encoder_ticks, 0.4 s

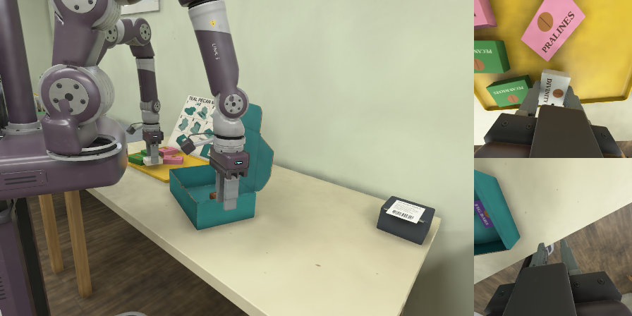R joints 17 11 36 116 0 18 -17, 330 -271 151, 0 0 -100, 0 -100 0, 30. L joints 39 32 40 102 1 6 -34, 303 383 44, 0 0 -100, 10 -99 0, 48. Torso joints 738. Base. Camera 64 -799 451, 46 83 -32, 88 -46 5
2242,2169,2454,3370,2049,2249,1852,30,2490,2412,2498,3210,2061,2119,1659,48,738,0,0,2048

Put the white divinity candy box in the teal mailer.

2242,2169,2454,3370,2049,2249,1852,30,2374,2242,2462,3342,2043,2195,1784,38,738,0,0,2048
